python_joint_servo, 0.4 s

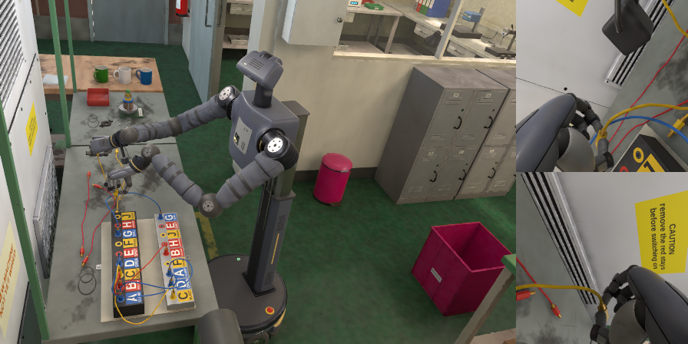R joints 42 33 -40 93 -4 -89 21, 637 -342 153, 5 -62 -79, 99 -7 12, 2, tips 18 34 106, 18 58 108, 7 45 62, -10 43 56, -22 42 51. L joints 48 -2 -52 84 1 -84 23, 620 -47 150, 24 26 -94, -90 41 -12, 2, tips 18 -35 106, 18 -59 108, 6 -46 62, -10 -44 56, -22 -43 51. Torso joints 781. Base. Camera 873 1342 1237, -45 -70 -55, -88 45 14
right.servo_j([0.735, 0.568, -0.693, 1.625, -0.061, -1.551, 0.372])
right.gripper.move(0.002)
right.move_thumb(0.018, 0.034, 0.106)
right.move_index(0.018, 0.058, 0.108)
right.move_middle(0.007, 0.045, 0.062)
right.move_ring(-0.010, 0.043, 0.056)
right.move_little(-0.022, 0.042, 0.051)
left.servo_j([0.843, -0.029, -0.904, 1.460, 0.021, -1.464, 0.397])
left.gripper.move(0.002)
left.move_thumb(0.018, -0.035, 0.106)
left.move_index(0.018, -0.059, 0.108)
left.move_middle(0.006, -0.046, 0.062)
left.move_ring(-0.010, -0.044, 0.056)
left.move_little(-0.022, -0.043, 0.051)
torso.move(0.781)
base.move(0.000, 0.000, 0.000)

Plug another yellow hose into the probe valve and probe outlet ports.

right.servo_j([0.734, 0.569, -0.693, 1.627, -0.061, -1.552, 0.372])
right.gripper.move(0.000)
right.move_thumb(0.018, 0.045, 0.100)
right.move_index(0.021, 0.047, 0.101)
right.move_little(-0.021, 0.041, 0.051)
left.servo_j([0.843, -0.028, -0.904, 1.462, 0.021, -1.465, 0.397])
left.gripper.move(0.000)
left.move_thumb(0.019, -0.045, 0.100)
left.move_index(0.020, -0.049, 0.102)
left.move_little(-0.021, -0.042, 0.050)
base.move(0.000, 0.000, 0.001)
